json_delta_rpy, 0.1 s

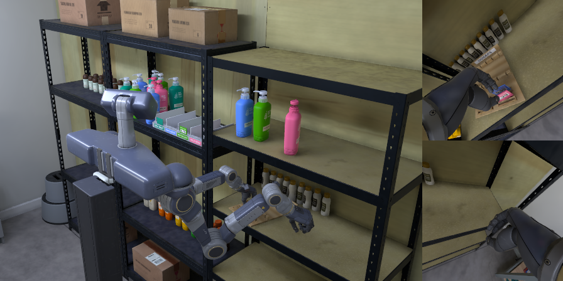R 541 -412 191, 20 11 -97, 74 -67 8, 12, tips 15 33 124, 24 60 125, 6 60 125, -10 40 66, -21 39 60. L 665 -29 85, 5 -1 -100, -99 11 -5, 13, tips 15 -33 124, 24 -61 125, 6 -61 125, -10 -40 66, -21 -39 60. Base. Camera -700 -1223 1139, 63 68 -37, 73 -68 0

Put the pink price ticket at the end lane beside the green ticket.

{"left": {"position": {"x": 0.3, "y": 0.0, "z": -6.4}}}
